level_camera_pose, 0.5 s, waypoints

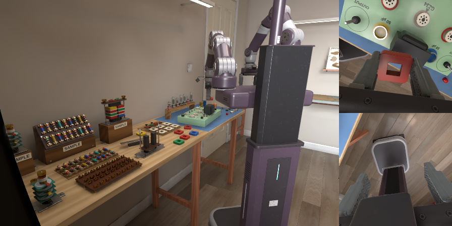R 537 195 1453, 0 100 0, 99 0 15, 94. L 297 302 1599, 0 100 1, 25 -1 97, 51. Base. Camera 498, 0 26 97, 100 0 0
R634549613500600500599500515094 L574575650500600501525499597051 B500500500

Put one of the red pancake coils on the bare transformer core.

L546576612500600500493500600041
